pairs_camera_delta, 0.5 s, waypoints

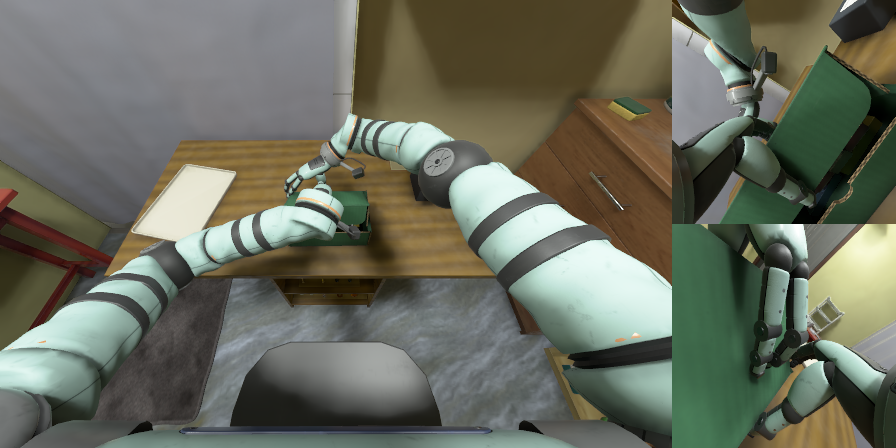R -81 -87 624, -22 58 79, -93 12 -34, 81, tips 16 -9 103, 19 91 104, 4 89 105. L -39 -38 561, -17 36 92, -10 92 -38, 76, tips 13 3 105, 18 -87 105, 3 -85 105. Base. Head 0 48. Camera 1317, 0 -53 -85

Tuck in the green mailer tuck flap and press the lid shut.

R: position x=+2 y=+4 z=+5 rotation rx=+0.4 ry=+0.7 rz=-0.7 grip=-10 thumb thumb_x=+2 thumb_y=+4 thumb_z=+1 index index_x=+0 index_y=-19 index_z=+5 middle middle_x=+0 middle_y=+0 middle_z=+0 | L: position x=+0 y=+21 z=-3 rotation rx=-8.6 ry=-0.7 rz=+0.6 grip=-11 thumb thumb_x=+0 thumb_y=-2 thumb_z=+1 index index_x=+0 index_y=+5 index_z=+1 middle middle_x=+1 middle_y=+1 middle_z=+0 | base forward=+0 left=+0 turn_left=+0.0
